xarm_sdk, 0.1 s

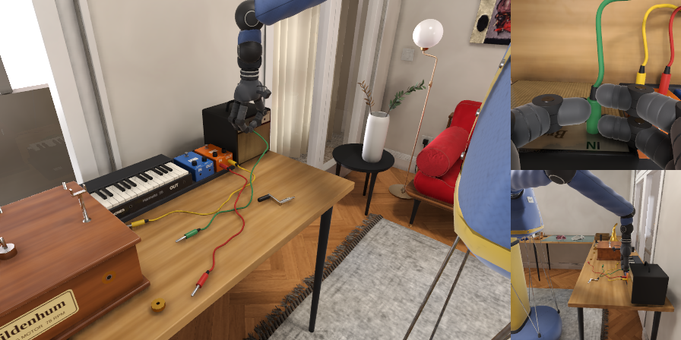R 824 -374 928, 2 -1 -100, 14 99 0, 5, tips 0 -16 159, 15 9 161, -15 13 160. Base. Camera 172 487 1355, 52 -71 -48, -81 -59 0
arm.set_servo_cartesian([824.0, -373.6, 928.1, -179.8, 1.3, 171.9])
arm.set_gripper_position(25)
arm.move_thumb(0.0, -16.0, 158.7)
arm.move_index(15.2, 9.2, 160.5)
arm.move_middle(-15.2, 12.9, 159.8)
base.move(0.0, 0.0, 0.0)

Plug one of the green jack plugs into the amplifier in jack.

arm.set_servo_cartesian([824.4, -373.8, 927.9, -179.8, 1.3, 171.7])
arm.set_gripper_position(116)
arm.move_thumb(0.0, -24.0, 159.6)
arm.move_index(15.2, 21.9, 159.9)
arm.move_middle(-15.2, 21.5, 159.7)
base.move(-0.2, 0.0, 0.0)
